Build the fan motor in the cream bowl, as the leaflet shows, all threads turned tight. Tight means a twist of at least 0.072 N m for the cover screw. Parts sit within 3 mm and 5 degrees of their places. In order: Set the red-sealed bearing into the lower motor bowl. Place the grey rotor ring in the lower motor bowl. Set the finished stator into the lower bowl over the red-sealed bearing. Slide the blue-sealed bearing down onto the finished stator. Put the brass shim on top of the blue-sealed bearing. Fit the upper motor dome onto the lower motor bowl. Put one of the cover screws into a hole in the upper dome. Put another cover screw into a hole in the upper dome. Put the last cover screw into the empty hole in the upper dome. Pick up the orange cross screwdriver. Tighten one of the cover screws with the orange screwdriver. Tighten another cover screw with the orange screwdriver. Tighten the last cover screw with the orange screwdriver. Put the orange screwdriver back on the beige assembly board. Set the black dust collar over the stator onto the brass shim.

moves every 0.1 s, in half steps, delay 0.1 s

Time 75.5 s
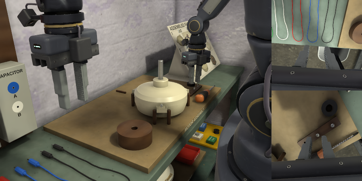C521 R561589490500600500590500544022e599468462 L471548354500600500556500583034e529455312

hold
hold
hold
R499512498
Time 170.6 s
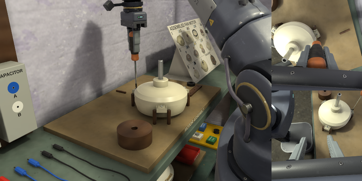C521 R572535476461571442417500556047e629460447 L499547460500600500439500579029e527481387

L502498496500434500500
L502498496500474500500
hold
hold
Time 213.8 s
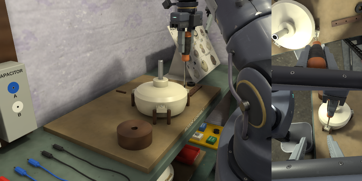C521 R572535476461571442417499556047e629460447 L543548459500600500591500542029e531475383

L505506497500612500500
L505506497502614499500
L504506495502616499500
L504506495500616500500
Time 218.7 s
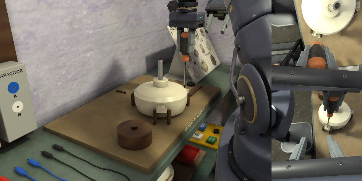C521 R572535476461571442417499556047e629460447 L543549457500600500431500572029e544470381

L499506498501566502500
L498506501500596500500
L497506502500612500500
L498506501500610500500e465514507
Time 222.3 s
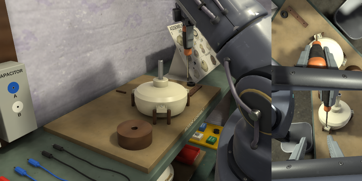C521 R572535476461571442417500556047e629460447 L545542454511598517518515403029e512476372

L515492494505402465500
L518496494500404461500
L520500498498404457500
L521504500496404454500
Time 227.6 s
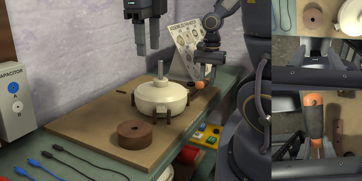C521 R569588475498600496417501556027e614468463 L506533391502600503555496583050e527455316

R505544504 L490500487
R503532501
R502520499
R501510497 L502498499
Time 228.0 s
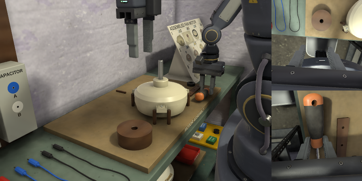C521 R570597476500600499417501556027e609471468 L504533388500600500555500583050e528455316

hold
hold
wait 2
R501500497500500500522
hold
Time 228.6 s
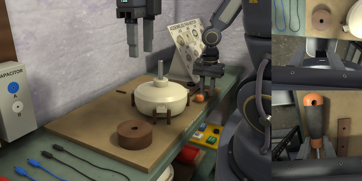C521 R570598476500600500417500556027e609471468 L504533388500600500555500583050e527455316

hold
hold
hold
hold
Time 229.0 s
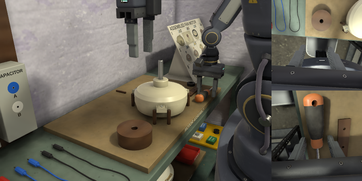C521 R570598476500600500417500556049e609472468 L504533389500600500555500583050e527455316

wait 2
R502478499500500500504
R500458500
R499452503500506500500
R499456505500514500500
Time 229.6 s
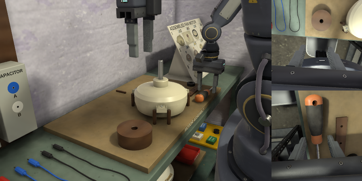C521 R570591476500600500418501557049e612468464 L504533388500600500555500583050e527455316

R496470516500528500500
R493488527500540500500
R490498538500556500500e494510513
R488498544500566500500e490512515
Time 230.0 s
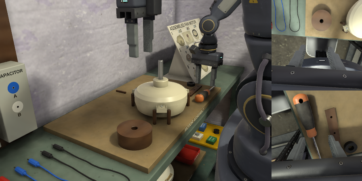C521 R568587482500600499438501578053e613467463 L504533389500600500555500583050e527455316

R486498545500568500500e486512515
R486498545502570499500
R486500545503570501500
R486500545501570502500
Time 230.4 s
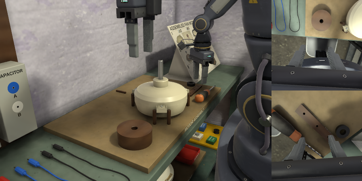C521 R565588492500600500485500599053e609470466 L504533389500600500555500583050e527455316

R487498546500570500500
R487498546500568500500
R489500541500562500500
R489500536500556500500
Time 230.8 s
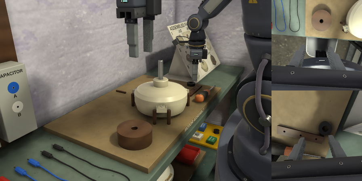C521 R562588502500600499534501594053e605472468 L504533389500600500555500583050e527455316

R491498528502544499500
R496498516503528501500
R499498505501514502500
R500498500
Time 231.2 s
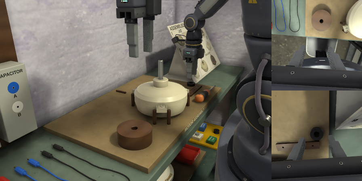C521 R561588506500600500555500584053e602473469 L504533389500600500555500583050e527455316

hold
hold
R501510497
R501522497
R502530496
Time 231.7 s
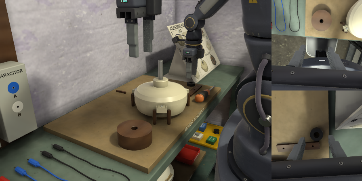C521 R561589506500600500555500583053e602475471 L504533388500600500555500583050e527455316

R502530499502500499500
R501526497
R499518498500500500460
R501512497500500500460
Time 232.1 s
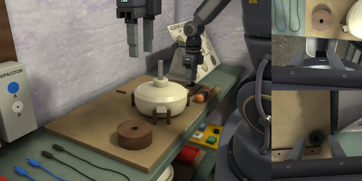C521 R561596506500600500555500583053e599478473 L504533389500600500555500583050e527455316

R502506499500500500460
hold
hold
R501498497501500502460
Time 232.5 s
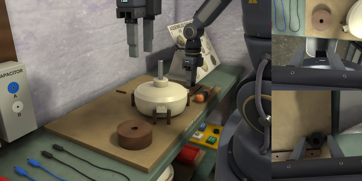C521 R561597506501600500555500583035e599478473 L504533389500600500555500583050e527455316

hold
hold
hold
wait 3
R498480497
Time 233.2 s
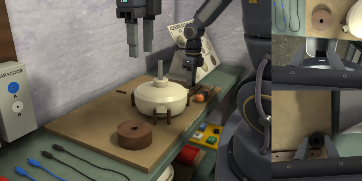C521 R561597506500600500555500583035e599478473 L504533389500600500555500583050e527455316

R495460491
R482446473
R467440454
R452438437
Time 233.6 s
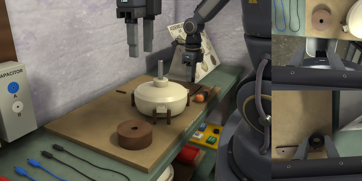C521 R558589503500600500555500583035e601472468 L504533389500600500555500583050e527455316

R443438424
R441438421
R443438424
R443440424
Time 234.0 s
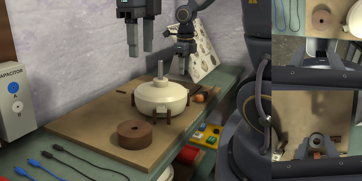C521 R546575488500600500555500583035e599465459 L504533388500600500555500583050e527455316

R442440423
R441438421e492488477
R441438421
R443440424
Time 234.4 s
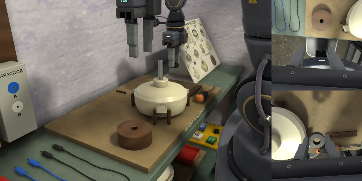C521 R533562471500600500555500583035e597462453 L504533388500600500555500583050e527455316

R442440423
R445448425
R450456434
R462472450
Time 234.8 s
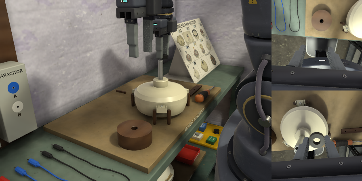C521 R521551455500600500555500583035e592461449 L504533388500600500555500583050e527455316

R476488466
R489496481
hold
hold
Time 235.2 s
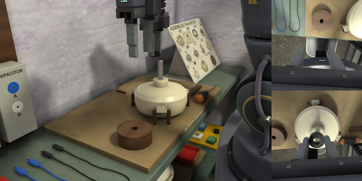C521 R516548449500600500555500583035e589461448 L504533388500600500555500583050e527455316

hold
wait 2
R503500501
hold
hold
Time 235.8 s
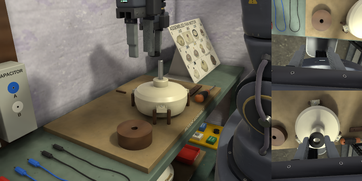C521 R516548449500600500555500583035e589461448 L504533388500600500555500583050e527455316

R503498501
hold
R503498498
R515502489
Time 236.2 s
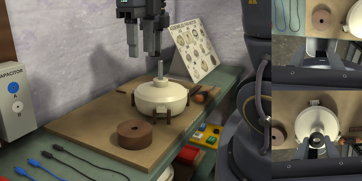C521 R516548450500600500555500583035e590461448 L504533388500600500555500583050e527455316

R525506483
R525510483
R518512487
R509514492
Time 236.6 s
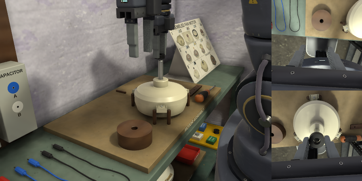C521 R521550447500600500555500583035e593460447 L504533388500600500555500583050e527455316

R505516497499500498500
R502522499
R500532500
R502546499
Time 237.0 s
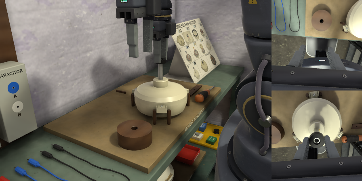C521 R521555446501600500555500583035e590461448 L504533388500600500555500583050e527455316

R502556499
R502550499
R502536499
R502522499
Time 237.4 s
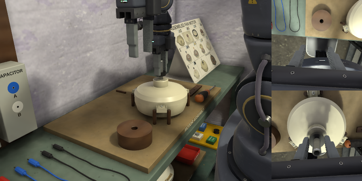C521 R521566446501600500555500583035e586463449 L504533388500600500555500583050e527455316

R502516499
hold
hold
R502500499501500502516
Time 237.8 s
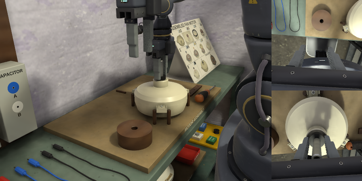C521 R521568446501600500555500583035e585464450 L504533388500600500555500583050e527455316

R502498499
R502498499500500500500
hold
hold
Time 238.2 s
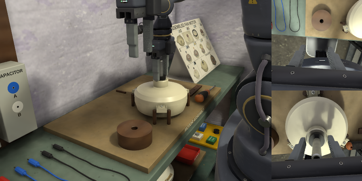C521 R521568446500600500555500583051e585464450 L504533388500600500555500583050e527455316

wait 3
R502480499500500500510
R502458499
R504434500
R507422500
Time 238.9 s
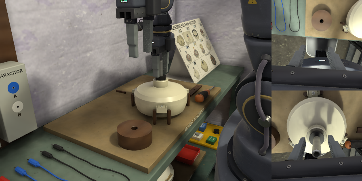C521 R521562446501600500555500583051e589461448 L504533388500600500555500583050e527455316

R520432502
R535452505
R564466511
R585472516
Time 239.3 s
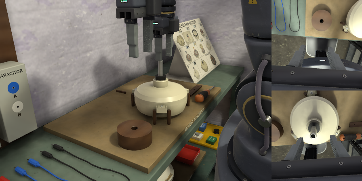C521 R526549448500600500555500583061e600458445 L504533388500600500555500583050e527455316

R595474517
R588478516
R567484512
R543488507
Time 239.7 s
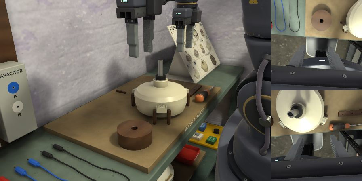C521 R545544451500600500555500583061e618455440 L504533388500600500555500583050e527455316

R523494503
hold
hold
hold
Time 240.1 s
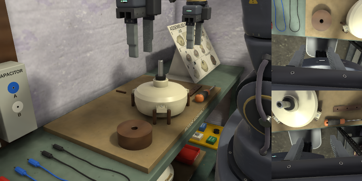C521 R549543452500600500555500583061e620455438 L504533388500600500555500583050e527455316

R501498497
hold
R501498497
R501498497
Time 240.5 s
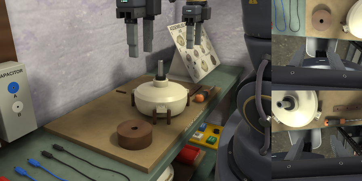C521 R549543452501600500555500583061e620455438 L504533388500600500555500583050e527455316

hold
hold
hold
hold
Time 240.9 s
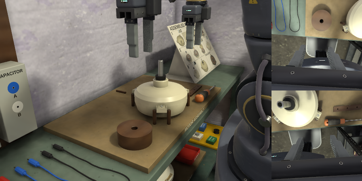C521 R549543452501600500555500583061e620455438 L504533388500600500555500583050e527455316

done
